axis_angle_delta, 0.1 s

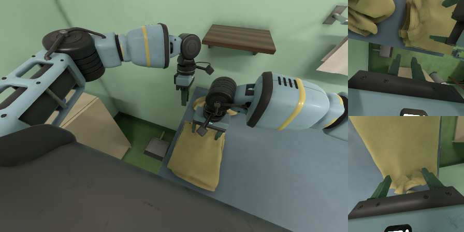R 448 -10 103, 0 0 -100, 2 100 0, 83. L 543 108 159, -21 -10 -97, -98 0 21, 28. Base. Head 20 52. Camera 179 26 518, 58 21 -78, 35 -94 0

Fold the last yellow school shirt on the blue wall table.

right position: 0.3 -2.0 1.3; rotation: 0.20 -0.10 -0.97 0.2; gripper: 7.8
left position: 0.0 0.0 0.0
base: 0.0 0.0 0.0
head: -0.1 -0.1
